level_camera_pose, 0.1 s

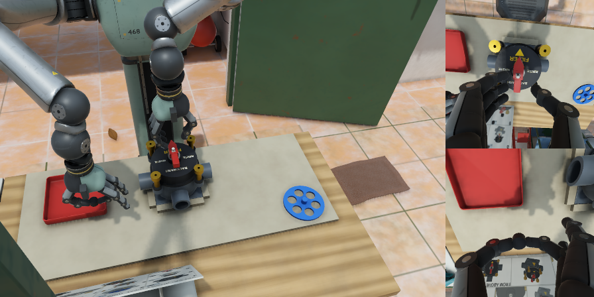R -295 799 539, 0 100 1, 97 0 26, 16, tips 0 -18 128, 23 77 145, 0 15 131, -23 77 145. L -100 698 691, 1 100 1, 97 -1 25, 38, tips 0 28 145, 23 -27 146, 0 -27 146, -23 -27 146. Base. Camera 930, 3 73 68, 100 -4 0
R426700385500600501597500526016t500500500i500500500m500500500r500500500 L475674423501600501597499525038t500500500i500500500m500500500r500500500 B500500500

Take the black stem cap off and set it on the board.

R421713380502600501597498526001t500520486m500467473 L474674422501600500597499524038
